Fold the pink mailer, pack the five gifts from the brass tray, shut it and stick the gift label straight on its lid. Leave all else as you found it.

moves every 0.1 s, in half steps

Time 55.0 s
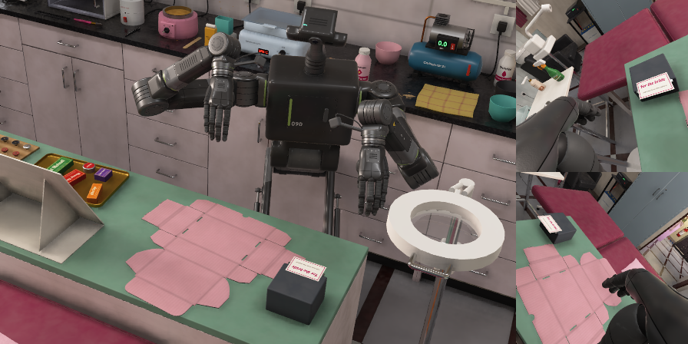C533 R489727660500600500494500400096t515488623i521606624m504606625r487607622l472604602e432727703 L581745607500600500506500600096t515512623i521394624m504394625r487393622l472396602e630753659

R501498502 L501498502
R503492503 L501492502
R503480505e501484502 L503478505e495484505
R502462507498500501500e502468509 L503460505498500501500e493468513
R502448507e503456511 L502446507e490454516
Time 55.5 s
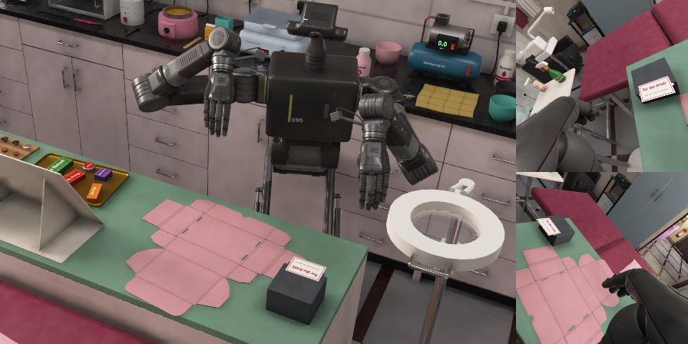C533 R489721661500600500494499400096t515488623i521606624m504606625r487607622l472604602e432723703 L581739607500600499506501600096t515512623i521394624m504394625r487393622l472396602e629749659

R502442507e507454506 L503442505e486450515
R501442502e509454504 L501442502e484448512
R502448499e507456506 L502450499e488450513
R502456499500500500500e503458511 L502458501e494454515
R502456501e501456511 L502456501e492454514
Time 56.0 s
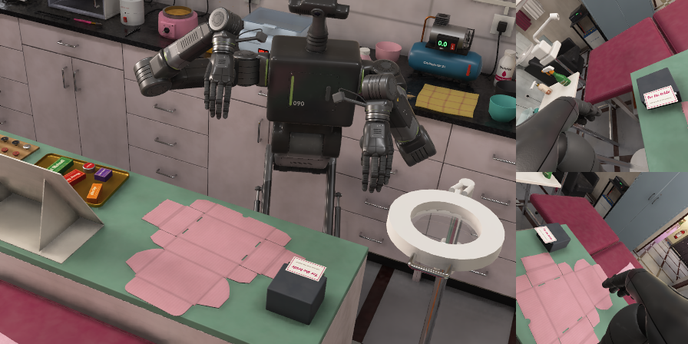C533 R489708661500600499494499400096t515488623i521606624m504606625r487607622l472604602e434711705 L581726608500600500506500600096t515512623i521394624m504394625r487393622l472396602e626736663

R501452502e503454511 L501452502e491452512
R504454501e502456509 L501456502e493456513
R502456501500500500500e502456509 L502458501e493456513
R502456499e502456509 L502458499e491456512
R502458499e502456509 L502460499500500500500e489458511
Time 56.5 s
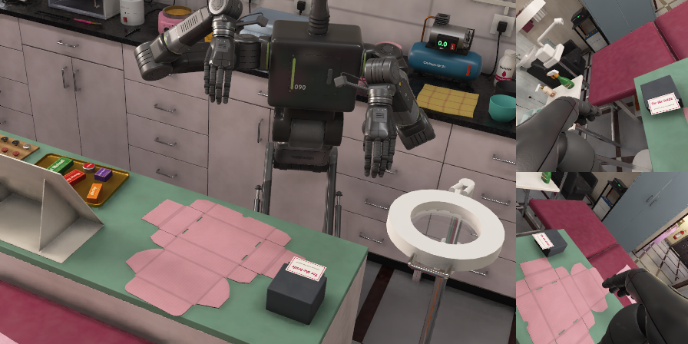C533 R489697661500600500494500400096t515488623i521606624m504606625r487607622l472604602e434700708 L581715607500600499506501600096t515512623i521394624m504394625r487393622l472396602e624725666

R502470501e499464510 L502470501e491468510
R502484501500500500500e498480506 Le490486506
L502496501500500500500
hold
R503494503500500500500
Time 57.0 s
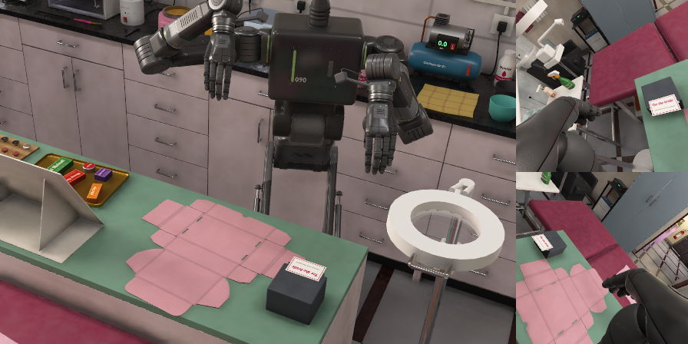C533 R489695660500600500494500400096t515488623i521606624m504606625r487607622l472604602e434695709 L581713607500600500506500600096t515512623i521394624m504394625r487393622l472396602e622721668

R503494503 L503494503500500500500
hold
B500500498
B500499489
B500497473
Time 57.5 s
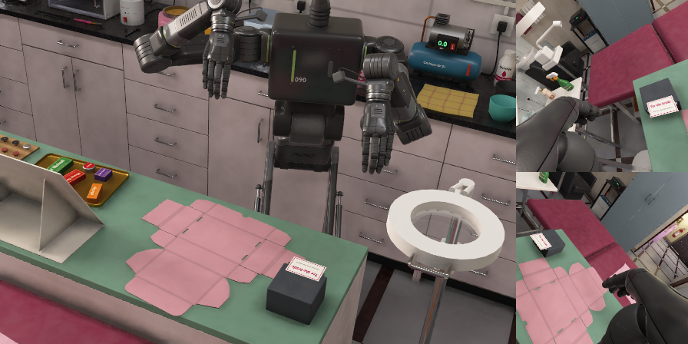C533 R487695662500600500491500400096t515488623i521606624m504606625r487607622l472604602e433695710 L577713606500600500509500600096t515512623i521394624m504394625r487393622l472396602e621721667

B501495457
B501494445
B500493437
B500493434
L503496505 B501493435
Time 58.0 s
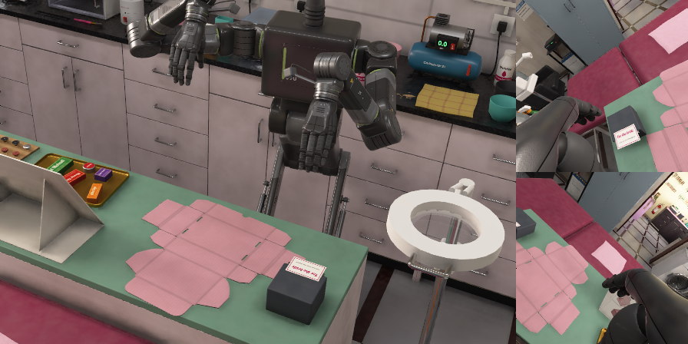C533 R463695680500600500469500405096t515488623i521606624m504606625r487607622l472604602e423695738 L539713606500600500531500595096t515512623i521394624m504394625r487393622l472396602e598721656

B501494441
B500495452
B500497466
B500498482
hold
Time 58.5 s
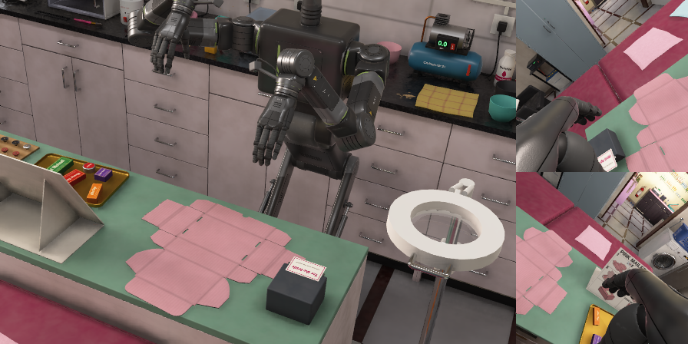C533 R452695694500600500457500410096t515488623i521606624m504606625r487607622l472604602e420695759 L518712610500600500543500590096t515512623i521394624m504394625r487393622l472396602e579721651

hold
hold
hold
hold
hold
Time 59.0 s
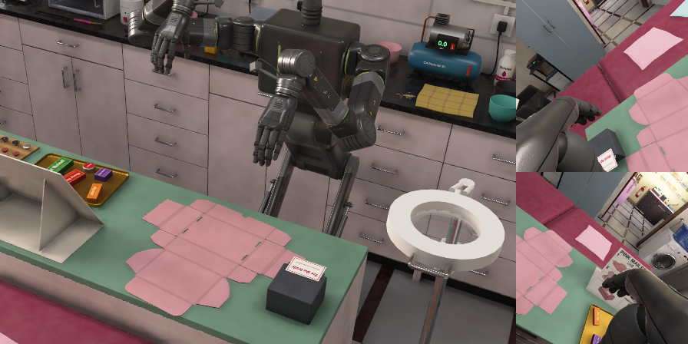C533 R453695694500600500457500410096t515488623i521606624m504606625r487607622l472604602e420695759 L518713610500600500543500590096t515512623i521394624m504394625r487393622l472396602e579721651

L504498501t500504499i500495498m500498499
Lt498512494i500491495m500491495r500495497l500498498
Lt501519489i500480487m500483489r500487492l499491494
Lt501519486i500480485m500482487r500483489l499487490
Lt502513489i500485488m500488491r500483487l497481483
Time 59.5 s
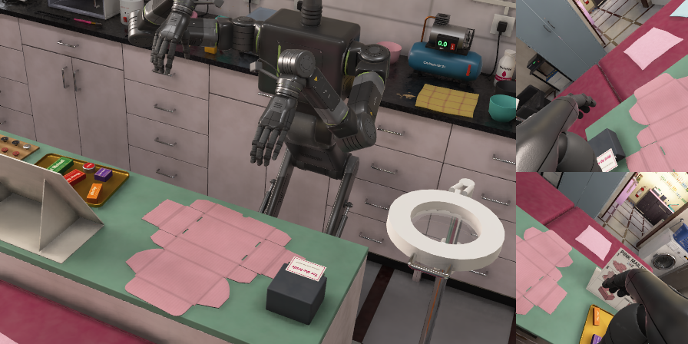C533 R453695694500600500457500410096t515488623i521606624m504606625r487607622l472604602e420695759 L518713610500600500543500590096t516532611i521374612m504376614r487379613l471386595e579721651

Lt499507494i500493493m500491493
Lt497502497m500495496r500493494
Lt498501499l500497496
hold
Rt500496499i500505498m500502499r500501500 Lt502500499
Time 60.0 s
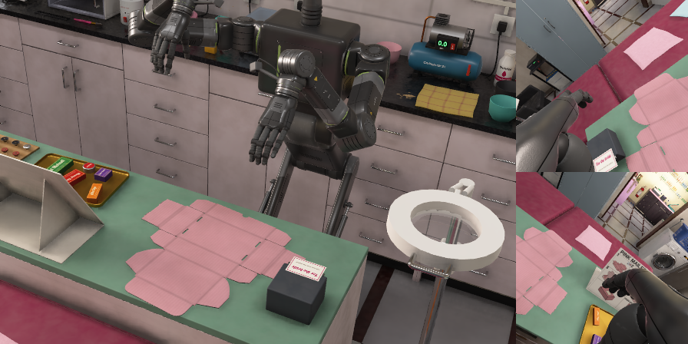C533 R453695694500600500457500410096t515488623i521606624m504606625r487607622l472604602e420695759 L518713610500600500543500590096t514536607i521370607m504370608r487369605l470376585e579721651

Rt498488495i500512494m500509495r500506497l500502498
Rt501481489i500518489m500515490r500514492l499509494
Rt501481486i500518487m500516488r500516489l499513490
Rt500487488i500515486m500515488r500516487l497519483
Rt500494493m500510492
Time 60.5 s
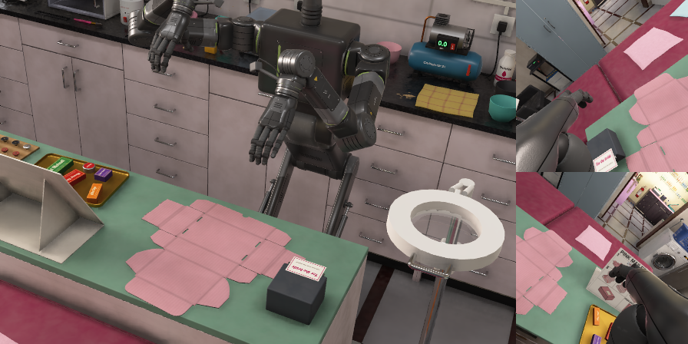C533 R453695694500600500457500410096t515465608i521627610m504627611r487626609l470620589e420695759 L518713610500600500543500590096t516536606i521370607m504370608r487369605l470376585e579721651

Rt498498497i500504495r500507494
Rt500499499l500503496
R504498501
R506500500501500498500
R511502499501498496500
R518506496501496490500
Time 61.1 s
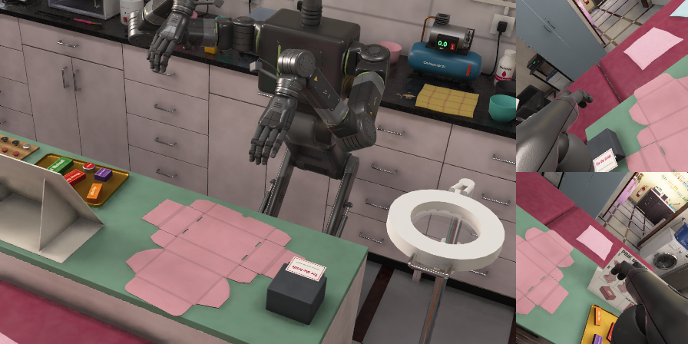C533 R453695693501600501457501410096t515464607i521630607m504630608r487630605l470624585e420695759 L518713610500600500543500590096t516536606i521370607m504370608r487369605l470376585e579721651

R525512492502496484500
R532516490504496478500e499512498
R540520488503494472500e501510498
R551522489505494466500e501512498
R559522489506494460500e499520498
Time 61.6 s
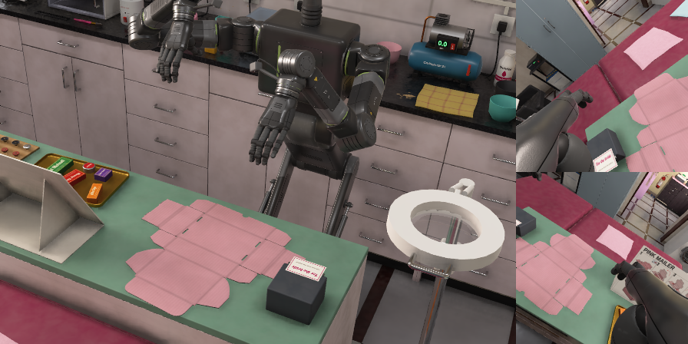C533 R462700691522597504463512408096t515464607i521630607m504630608r487630605l470624585e420698758 L518713610500600500543500590096t516536606i521370607m504370608r487369605l470376584e579721651

R565520490508494453500e501520496
R570518492512496445500e502524494
R576510493514498440500e502528494
R580504494520500433500e502530492
R578492496523504428500e501534496
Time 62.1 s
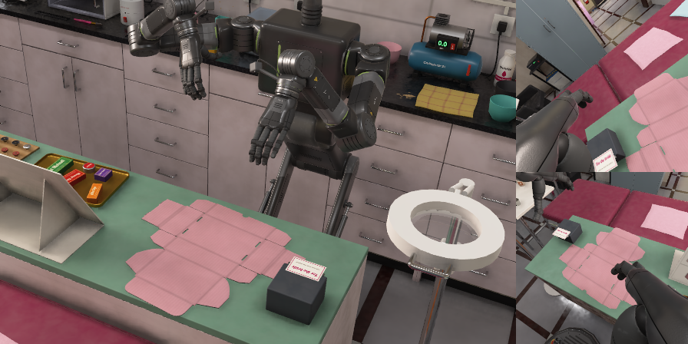C533 R482703689565575516478538410096t515464607i521630607m504630608r487630605l470624585e420705757 L518713610500600500543500590096t516536606i521370607m504370608r487369605l470376584e579721651

R574480495529508421500e503534497
R569470491535510416500e502540501
R557458486540512411500e504540499
R541448478548516405500e506544502
R519440466557520401500e508546502
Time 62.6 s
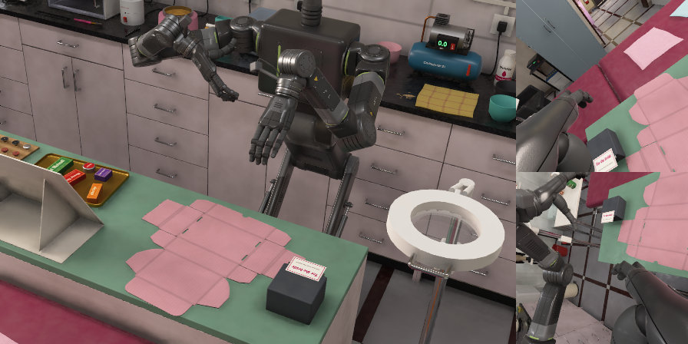C533 R498692686598504520512569429096t515464607i521630607m504630608r487631605l470624585e421714756 L518713610500600500543500590096t516536606i521370607m504370608r487369605l470376584e579721651

R496440451564522399500e507548504
R471448437571522397500e509548506
R446460422576522394500e511550507
R424478405581522391500e513552506
R403504391584524388500e516554502
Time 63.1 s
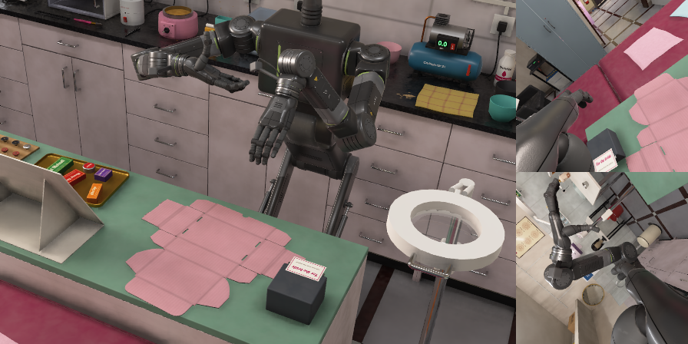C533 R488678667561424478569565468096t515464607i521630607m504630608r487631605l470624585e423726757 L518713610500600500543500590096t516536606i521370607m504370608r487369605l470376584e579721651

R387534381584526388500e521558499
R383568380581528389500e526560495
R390602386580528393500e529560491
R406628401580526403500
R431640417577524413500
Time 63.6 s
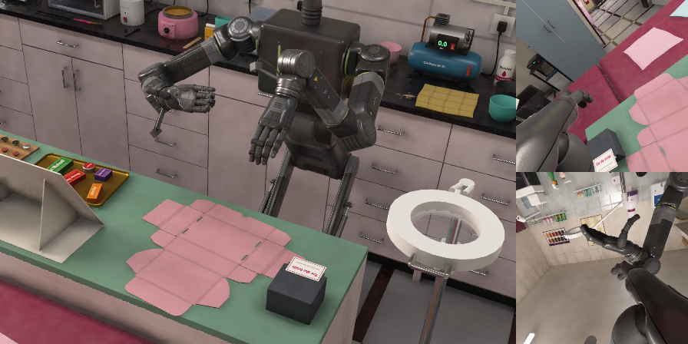C533 R456698635478445420596501473096t515464606i521630607m504630608r487631605l470624585e429740756 L518713610500600500543500590096t516536606i521370607m504370608r487369605l470376584e579721651

R457632435572522422500
R484608452565520434500
R502580463558518445500
R513556473550518451500
R522544481547518457500
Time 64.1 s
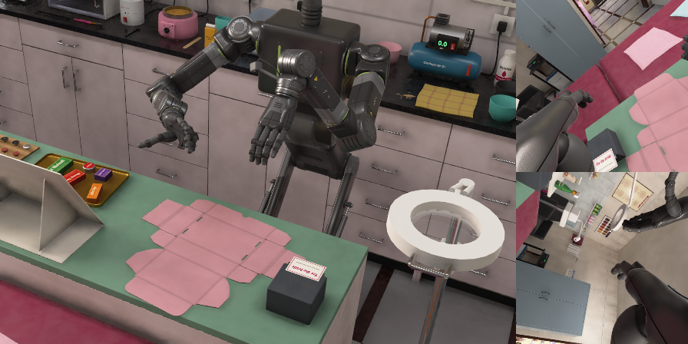C533 R450726622451514414581471449096t515464606i521630607m504630608r487631605l470624585e437748748 L518713610500600500543500590096t516536606i521370607m504370608r487369605l470376584e579721651

R527540491546518458500
R531538500544516460500
R533536509543516462500e532506457
R537534516543516464500e534506457
R539530523542518466500e534504457
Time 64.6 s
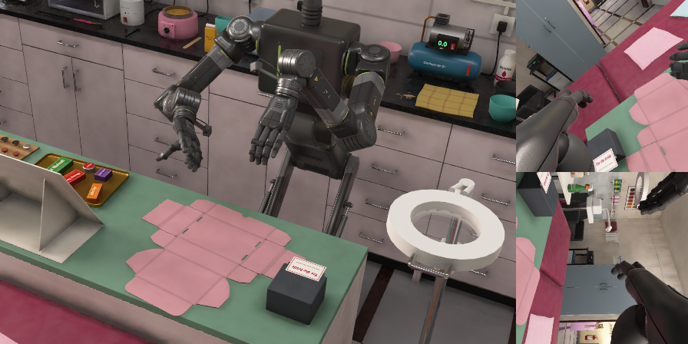C533 R458739623453561436561470427096t515464606i521630607m504630608r487631605l470624585e445750737 L518713610500600500543500590096t516536606i521370607m504370608r487369605l470376584e579721651

R538530529542520468500e531502461
R528534534542524466500e530502466
R511544538542534459500
R488554538538548456500
R469560537532556459500
